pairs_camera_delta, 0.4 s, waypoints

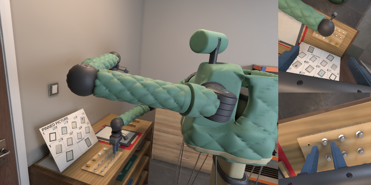R -168 420 1253, -7 97 25, -34 21 -92, 28. L -173 -12 1148, -6 97 24, -15 23 -96, 110. Base. Camera 794, 6 -97 -25

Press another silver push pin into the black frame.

R: position x=+0 y=+4 z=+0 rotation rx=-0.1 ry=+0.0 rz=+0.0 | L: position x=+0 y=+0 z=+0 rotation rx=+0.0 ry=+0.0 rz=-0.1 | base forward=+0 left=+0 turn_left=+0.0
